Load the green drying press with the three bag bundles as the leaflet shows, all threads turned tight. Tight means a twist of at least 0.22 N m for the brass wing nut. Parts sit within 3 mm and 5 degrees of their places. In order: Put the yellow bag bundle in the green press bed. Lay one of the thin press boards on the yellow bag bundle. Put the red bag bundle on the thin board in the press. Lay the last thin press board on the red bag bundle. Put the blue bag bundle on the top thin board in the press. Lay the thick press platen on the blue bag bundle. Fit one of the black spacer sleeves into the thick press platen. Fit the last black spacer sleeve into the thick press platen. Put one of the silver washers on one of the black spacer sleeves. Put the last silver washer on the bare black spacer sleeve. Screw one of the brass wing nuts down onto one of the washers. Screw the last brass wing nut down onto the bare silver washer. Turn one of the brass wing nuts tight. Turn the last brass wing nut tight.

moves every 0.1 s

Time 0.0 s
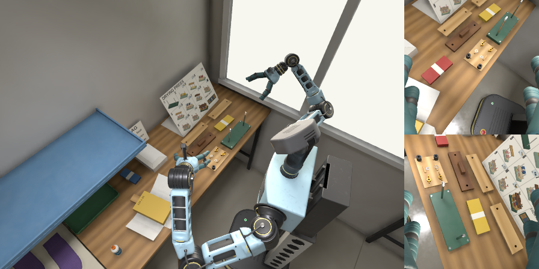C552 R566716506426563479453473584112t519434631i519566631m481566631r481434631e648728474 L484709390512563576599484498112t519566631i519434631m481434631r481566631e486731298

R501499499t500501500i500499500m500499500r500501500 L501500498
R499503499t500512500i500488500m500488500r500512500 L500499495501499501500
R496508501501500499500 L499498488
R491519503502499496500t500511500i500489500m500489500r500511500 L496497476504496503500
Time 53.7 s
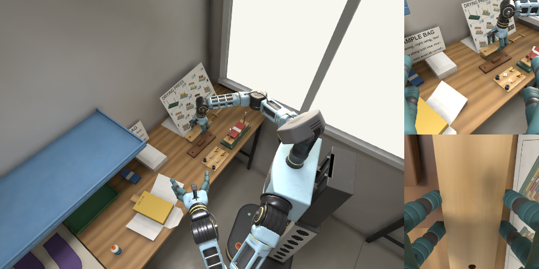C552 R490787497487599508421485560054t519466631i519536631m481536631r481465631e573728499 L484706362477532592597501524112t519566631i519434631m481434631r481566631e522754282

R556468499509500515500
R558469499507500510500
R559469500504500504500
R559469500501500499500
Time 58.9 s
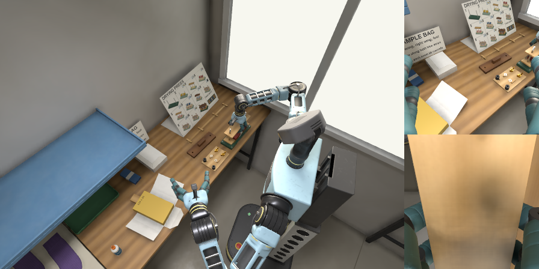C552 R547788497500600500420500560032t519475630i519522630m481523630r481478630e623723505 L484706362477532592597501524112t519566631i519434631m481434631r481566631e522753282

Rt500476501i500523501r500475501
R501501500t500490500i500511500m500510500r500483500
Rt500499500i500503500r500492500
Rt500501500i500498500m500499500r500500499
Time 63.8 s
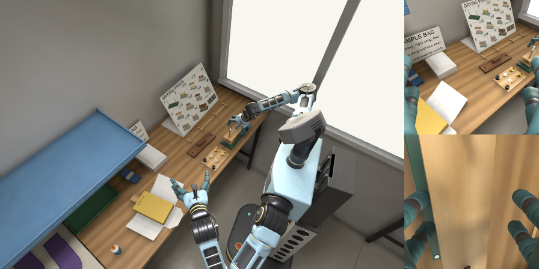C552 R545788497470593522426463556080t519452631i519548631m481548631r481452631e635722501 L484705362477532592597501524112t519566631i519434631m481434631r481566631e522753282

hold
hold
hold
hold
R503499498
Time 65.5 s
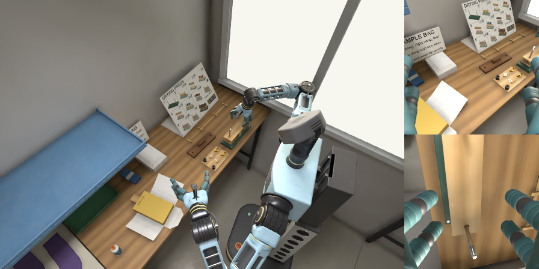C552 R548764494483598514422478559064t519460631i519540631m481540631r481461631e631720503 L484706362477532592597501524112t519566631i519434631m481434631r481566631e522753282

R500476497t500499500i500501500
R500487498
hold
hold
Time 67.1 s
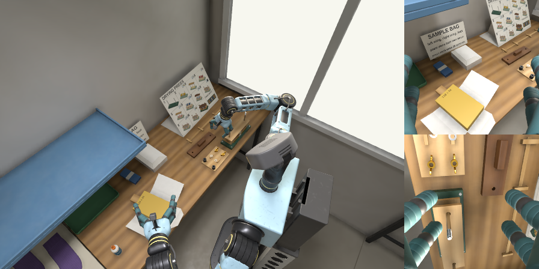C552 R515758466484598514422479559065t519459631i519541631m481541631r481459631e599720479 L451705336477533592597501524112t519566631i519434631m481434631r481566631e492753257

B532563500
B532563500
B532561500
B530559500
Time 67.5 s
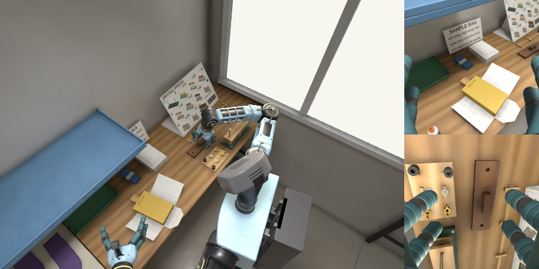C552 R491757447484598514422479559065t519459631i519541631m481541631r481459631e576720459 L428706316477532592597501524112t519566631i519434631m481434631r481566631e468753238

B528556500
B526551500
B524545500
B520539500
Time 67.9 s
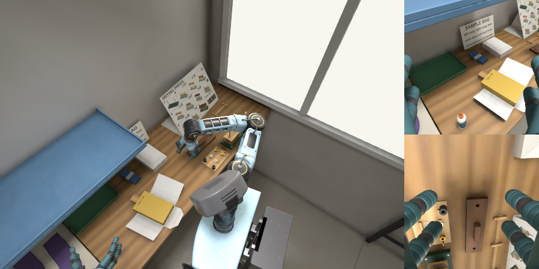C552 R473757432484598514422479559065t519459631i519541631m481541631r481459631e557720444 L410706301477532592597501524112t519566631i519434631m481434631r481566631e449753222

R502500502499500500500 B516532499
B512524500
B508515500
hold
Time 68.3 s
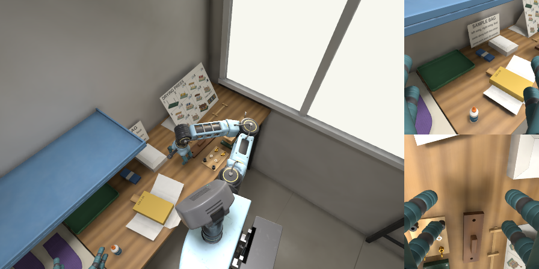C552 R465757425484598514422479559065t519459631i519541631m481541631r481459631e548720436 L402706294477532592597501524112t519566631i519434631m481434631r481566631e440753215

hold
hold
hold
hold
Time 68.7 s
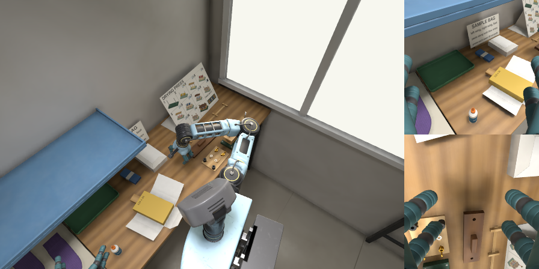C552 R466757426484598514422479559065t519459631i519541631m481541631r481459631e547720436 L403705295477533592597501524112t519566631i519434631m481434631r481566631e440753215

hold
hold
hold
hold
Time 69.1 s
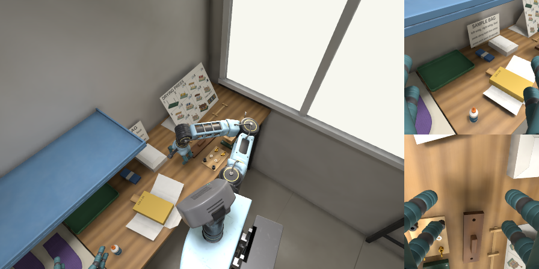C552 R466757426484598514422479559065t519459631i519541631m481541631r481459631e547720436 L402705295477532592597501524112t519566631i519434631m481434631r481566631e440753215

R495503499500502501500
R487507498500505502500
R473514496501511506500
R461520495501517511500
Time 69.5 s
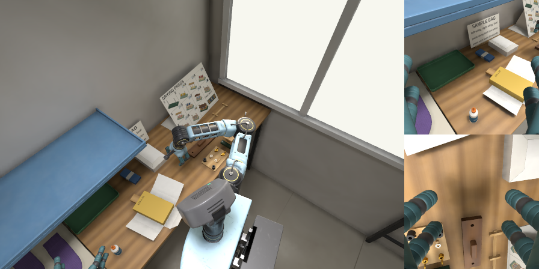C552 R460760425482597515428476565065t519459631i519541631m481541631r481459631e544720437 L402705295477532592597501524112t519566631i519434631m481434631r481566631e440753215

R453525494501523517500
R450527494500527522500
R448528493496530523500
R448528493492532521500
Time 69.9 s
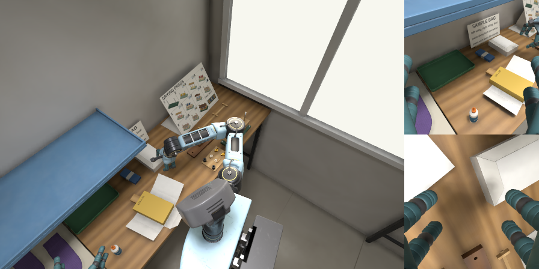C552 R442770424467592522459464584066t519459631i519541631m481541631r481459631e533722439 L402705295477533592597501524112t519566631i519434631m481434631r481566631e440753215

R447528494488533518500
R447528494485533516500
R446527494483534513500
R446528494482534510500e451515493
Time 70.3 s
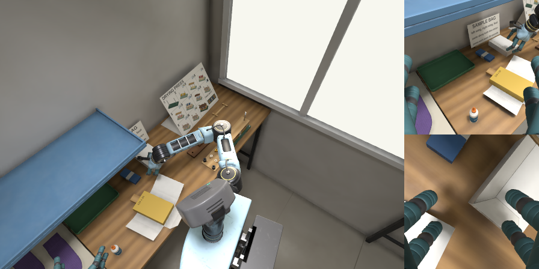C552 R423779422460589521500477597066t519459631i519541631m481541631r481459631e518728439 L402706295477533592597501524112t519566631i519434631m481434631r481566631e440753215

R444529494482534506500
R442529494483533502500
R442528494486530499500
R446526494489526498500
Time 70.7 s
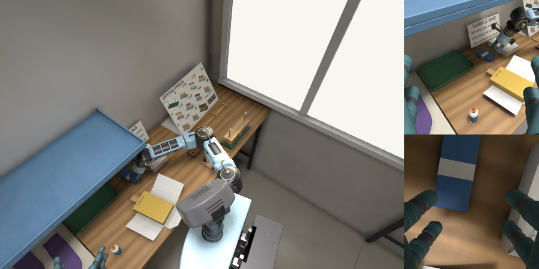C552 R404790420467593518537496593066t519459631i519541631m481541631r481459631e498733434 L402706295477533592597501524112t519566631i519434631m481434631r481566631e439753215

R458521495493519498500
R472514496496512499500
R485507498498506500500
R494502499499503501500
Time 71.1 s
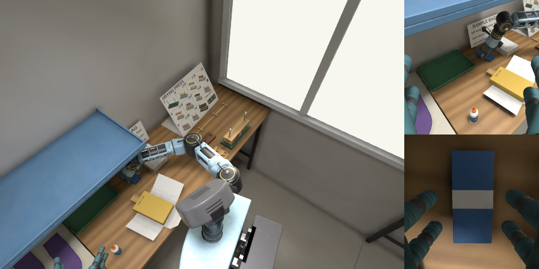C552 R394794419471594517550499587066t519459631i519541631m481541631r481459631e485736426 L402706295477532592597501524112t519566631i519434631m481434631r481566631e439754215

hold
hold
hold
R500503502498500495500
R498507503495500491500
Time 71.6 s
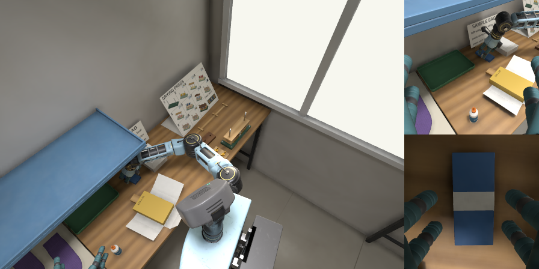C552 R394795419472594517550500587066t519459631i519541631m481541631r481459631e484736425 L402706295477532592597501524112t519566631i519434631m481434631r481566631e439754215

R497513504493500488500
R497516504493500489500t500505500i500495500m500495500r500505500
R499515503
R500512501498500497500t500505500m500495500r500505500
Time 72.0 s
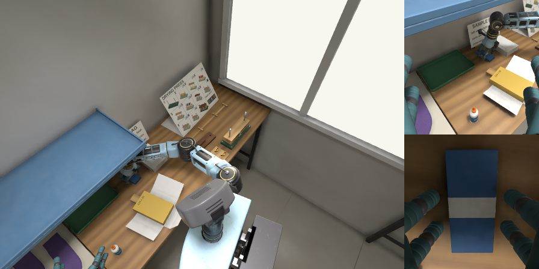C552 R392800420484598509550500586060t519462631i519538631m481538631r481462631e478737420 L402706295477532592597501524112t519566631i519434631m481434631r481566631e439754215

R501507500t500505500i500495500m500495500r500505500
Rt500505500i500495500m500495500r500505500
Rt500505500i500495500m500495500r500505500
Rt500505500i500495500m500495500r500505500
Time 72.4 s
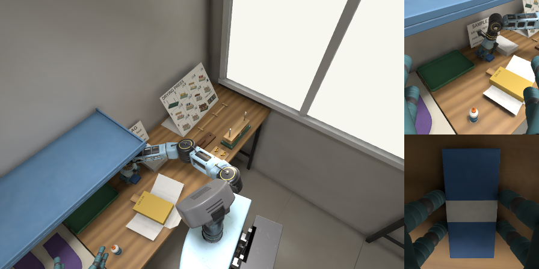C552 R392802420485598509550500587049t519468631i519533631m481534631r481467631e477738419 L402705295477532592597501524112t519566631i519434631m481434631r481566631e439754215

Rt500505500i500495500m500495500r500505500
Rt500499500i500500499m500495500r500505500
Rt500502500i500496500m500497500r500503500
Rt500506499i500489498m500490499r500509499
Rt500512497i500482496m500484496r500515496
Rt500513497i500481496m500482496r500518496
hold
Rt500510498i500483496
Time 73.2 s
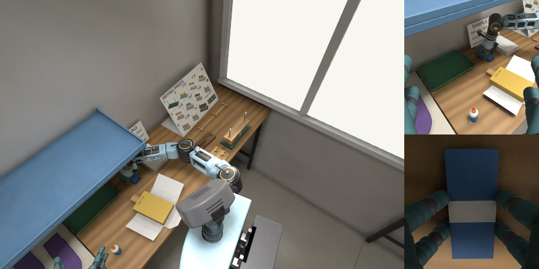C552 R392802420485598509550500587041t519472631i519529631m481530631r481472631e477738419 L402706295477532592597501524112t519566631i519434631m481434631r481566631e439754215

Rr500515496
hold
R502497500
R503491499
R509484496500500502500
R519478492501500505500
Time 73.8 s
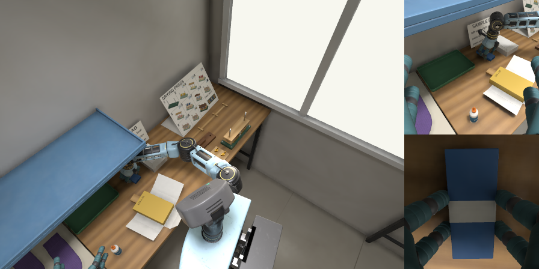C552 R394799420484598509550500587041t519472631i519529631m481529631r481472631e478737420 L402706295477532592597501524112t519566631i519434631m481434631r481566631e439754215

R530475488503497509500
R537476485504492512500
R541478483506487511500
R541482483507483509500
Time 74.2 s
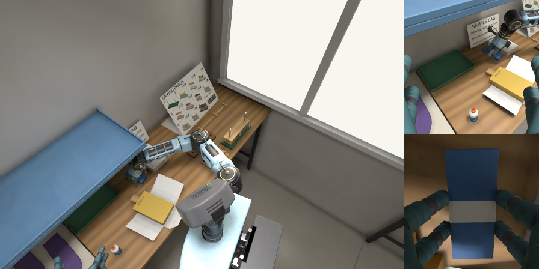C552 R405791415470595513541501591041t519472631i519529631m481529631r481472631e493735431 L402705295477532592597501524112t519566631i519434631m481434631r481566631e439754215

R539484484507481506500
R537486486507479502500
R537487487507479498500
R536488488508478497500
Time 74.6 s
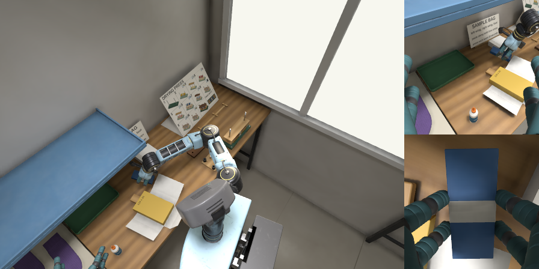C552 R418786410464592513519493598041t519472631i519529631m481529631r481472631e505733436 L402706295477532592597501524112t519566631i519434631m481434631r481566631e439754215

R537489488508479496500
R537489488508478496500
R539488487508479496500
R541487487508479496500
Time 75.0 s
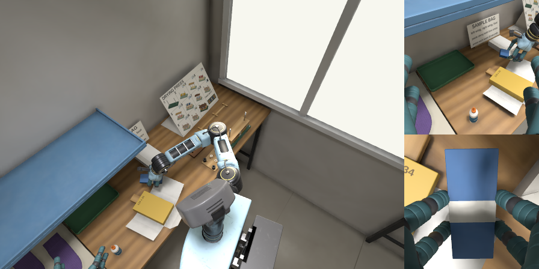C552 R430782405464592513494483598041t519472631i519529631m481529631r481472631e514730439 L402706295477532592597501524112t519566631i519434631m481434631r481566631e439754215

R539488487507482497500
R532490489505487498500
R522494493502492498500
R512497496
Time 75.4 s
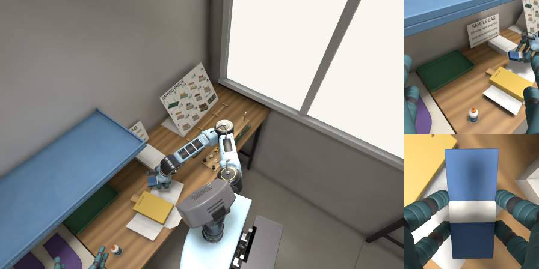C552 R440779402464593513479478595041t519472631i519529631m481529631r481472631e521728440 L402705295477532592597501524112t519566631i519434631m481434631r481566631e439754215

hold
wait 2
R501499500
hold
B497496500
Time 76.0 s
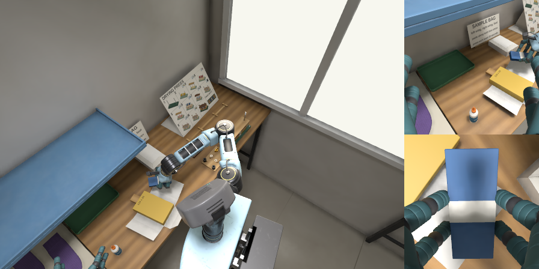C552 R441779402465593513478479595041t519472631i519529631m481529631r481472631e522727440 L402705295477532592597501524112t519566631i519434631m481434631r481566631e439753215

B492490500
B486483500
R504499502500500501500 B481476500
B476469500
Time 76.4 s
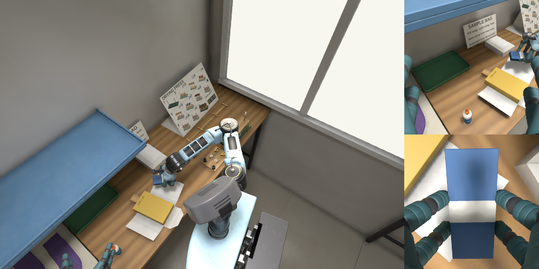C552 R448779405465593513478479595041t519472631i519529631m481529631r481472631e530727444 L409706298477532592597501524112t519566631i519434631m481434631r481566631e447753219

B472463501
B468458501
B464453501
B461450500
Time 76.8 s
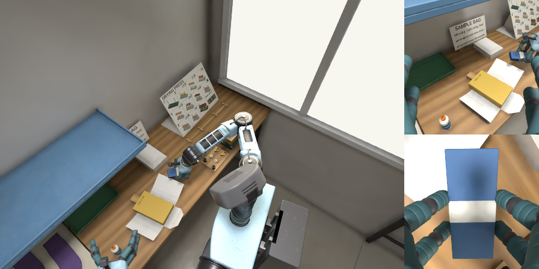C552 R467779416465593513478479595041t519472631i519529631m481529631r481472631e549727454 L428706309477532592597501524112t519566631i519434631m481434631r481566631e466753229

B459447500
B457445500
B456444501
B456444501
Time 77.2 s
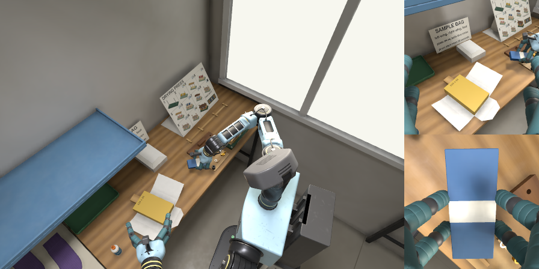C552 R493779430465593513478479595041t519472631i519529631m481529631r481472631e575727468 L455706323477532592597501524112t519566631i519434631m481434631r481566631e492754243

B458445501
B459447500
B461450500
B464453500
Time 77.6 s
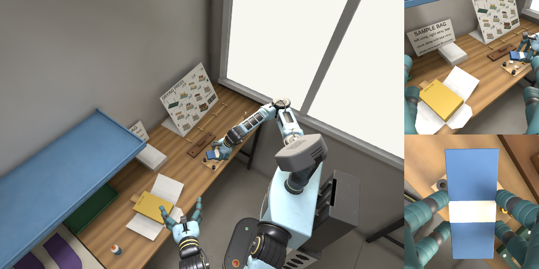C552 R518779445465593512478479595041t519472631i519529631m481529631r481472631e600727482 L480705337477533592597501524112t519566631i519434631m481434631r481566631e518753257

B468458501
B471463501
B476469500
B481476500
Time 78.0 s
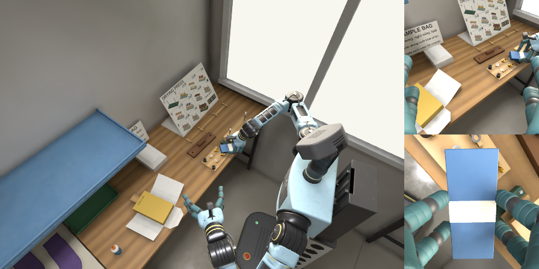C552 R536779455464593512478479595041t519472631i519529631m481529631r481472631e617727492 L499705347476533592597501525112t519566631i519434631m481434631r481566631e536753267

B486483500
B492490500
hold
hold
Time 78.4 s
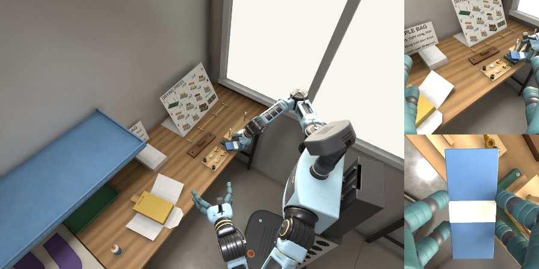C552 R542779457464593512478479595041t519472631i519529631m481529631r481472631e623727495 L504705350476533592597502525112t519566631i519434631m481434631r481566631e541753270

R501495501
R505491505500499499500
R514492518499493497500
R520497530499485493500
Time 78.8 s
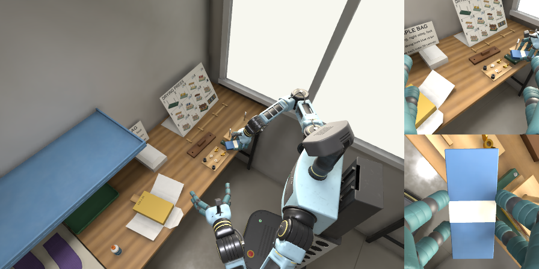C552 R543777459466593512475479595041t519472631i519529631m481529631r481472631e625726495 L503706350476532592597501524112t519566631i519434631m481434631r481566631e541754270

R524503538498477490500
R525506540497471488500
R524507541495468487500
R521507541494468488500
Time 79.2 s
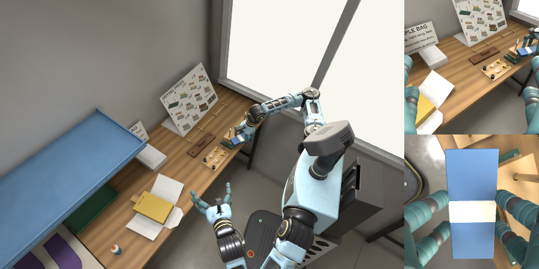C552 R551779472476597499446488583041t519472631i519529631m481529631r481472631e638724494 L504705350476532592597501524112t519566631i519434631m481434631r481566631e541754270

R516506541494471490500
R511506540495475493500
R502505538496483496500
R495504534498490498500
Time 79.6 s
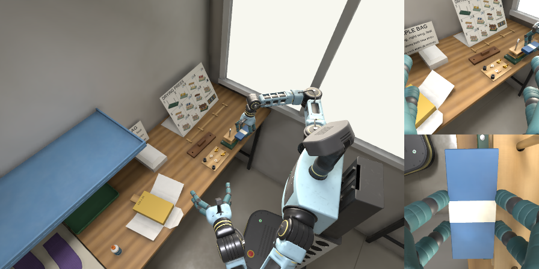C552 R555781486488598487423499563041t519472631i519529631m481529631r481472631e639724494 L504705350476532592597501524112t519566631i519434631m481434631r481566631e541753270

R486502530
R481501526
R480500520
R483499514501500500500
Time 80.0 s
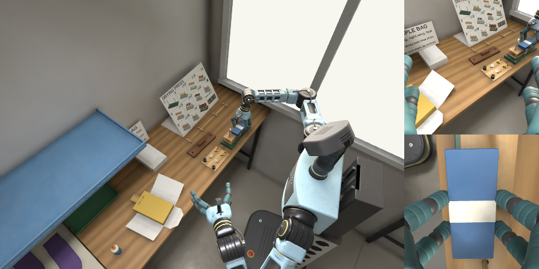C552 R550782495490598485420501560041t519472631i519529631m481529631r481472631e632725495 L504705350476532592597501525112t519566631i519434631m481434631r481566631e541753270

R489499508
hold
hold
hold
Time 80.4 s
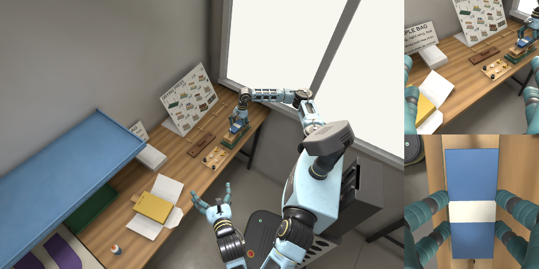C552 R547782498490598486420500560041t519472631i519529631m481529631r481472631e629726495 L504705350476532592597501524112t519566631i519434631m481434631r481566631e541753270

hold
R502502499501500500500
R503504499502501500500
R503506499
R503506500t500507498i500487497m500488497r500511497
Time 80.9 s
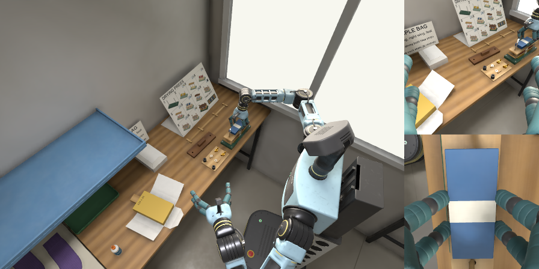C552 R547783498490599487421499561041t519472631i519529631m481529631r481472631e629726495 L504705350476532592597501524112t519566631i519434631m481434631r481566631e541753270

Rt500502499i500496499m500496499r500504499
R502502500t500499500i500501500m500501500r500499500
Rt500497500i500503500m500503500r500497500
Rt500495500i500505500m500505500r500495500
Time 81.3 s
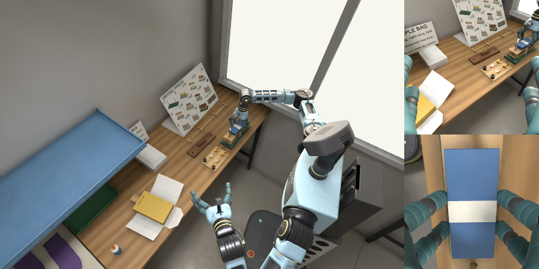C552 R548784498490599488421499561045t519470631i519532631m481532631r481470631e630726495 L504705350476532592597501524112t519566631i519434631m481434631r481566631e541753270

Rt500490500i500509500m500509500r500490500
hold
Rt500495500i500504500m500504500r500494500
Rr500498500
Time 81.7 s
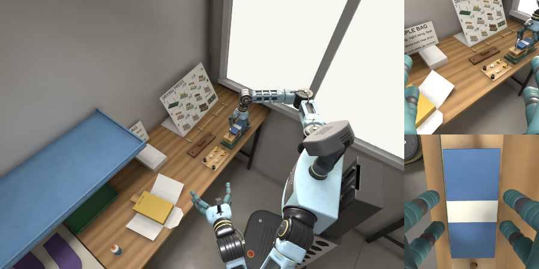C552 R548784498490599488421499561062t519461630i519539631m481539631r481461631e630726495 L504705350476532592597501524112t519566631i519434631m481434631r481566631e541753270

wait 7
R501493500t500501500i500499500m500499500r500501500
R501484500t500507500i500494500m500494500r500506500
R501468499505500502500t500513500i500488500m500488500r500512500
R499454497511501504500i500488500m500488500r500512500
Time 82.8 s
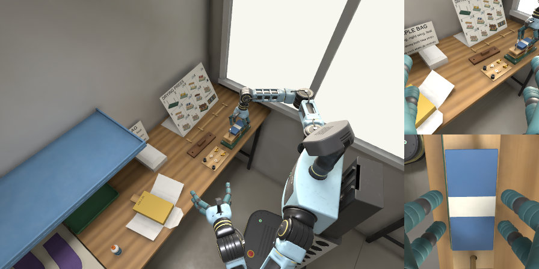C552 R548780498489599489421498561051t519467631i519535631m481535631r481466631e630725495 L504706350476533592597501524112t519566631i519434631m481434631r481566631e541753270

R492448494516501507500t500503500i500494499m500494499r500506499
R483450491519502509500t500503500i500496500m500497500r500503500
R469462486518502511500t500503500i500495499m500495499r500504499e481493502
R457477481516502512500t500508499i500489498m500489498r500511498e470495502
